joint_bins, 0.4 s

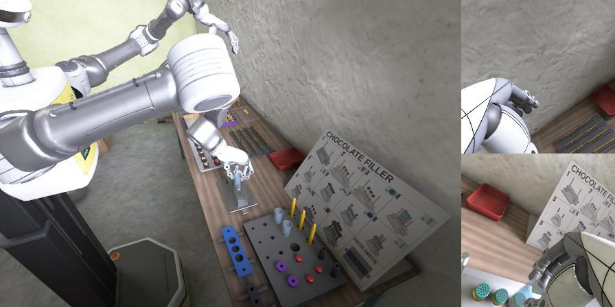R joints 106 40 -116 110 -122 63 -58, 581 -114 128, 0 0 -100, 96 -30 0, 22, tips 15 30 134, 26 69 135, 7 69 135, -11 47 60. L joints 79 65 -42 113 73 -97 60, 656 251 472, 0 0 -100, -100 0 0, 104, tips 9 10 133, 25 -112 135, 6 -113 135, -11 -113 131. Torso joints 745. Base. Camera 371 -698 697, 24 76 -60, 94 -33 -4

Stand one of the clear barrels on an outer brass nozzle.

128 128 128 128 128 128 128 63 128 121 129 129 132 129 128 132 129 128 128 128 128 128 128 128 128 128 128 255 128 128 128 128 128 128 128 128 128 128 128 128 128 128 128 128
